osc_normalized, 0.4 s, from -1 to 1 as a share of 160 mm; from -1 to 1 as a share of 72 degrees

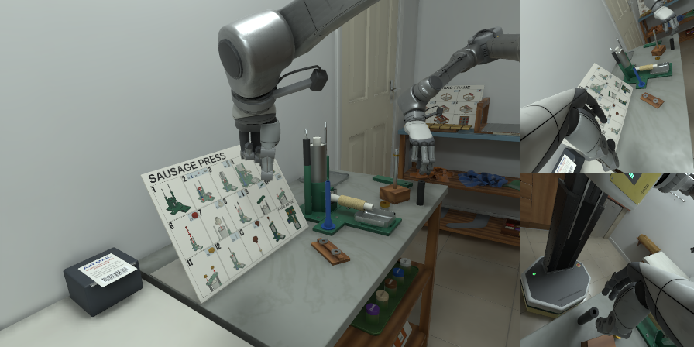R 385 -212 868, 0 0 -100, -50 87 0, 41, tips 14 22 134, 26 79 135, 7 80 135, -11 43 71. L 471 466 1023, 0 0 -100, -71 70 0, 20, tips 16 -25 122, 17 -76 123, 7 -47 80, -11 -43 71. Base. Camera 109 899 1202, 63 -72 -30, -77 -64 -7

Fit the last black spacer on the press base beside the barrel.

[-0.005, -0.018, -0.105, 0.004, 0.003, 0.004, 0.21, 0.000, 0.000, 0.000, 0.000, 0.000, 0.000, 0.000, 0.000, 0.000, 0.000, 0.000, 0.000, 0.000, 0.000, 0.000, 0.000, 0.000, 0.000, 0.63, 0.000, 0.000, 0.000, 0.000, 0.000, 0.000, 0.000, 0.000, 0.000, 0.000, 0.000, 0.000, 0.000, 0.000, 0.000]
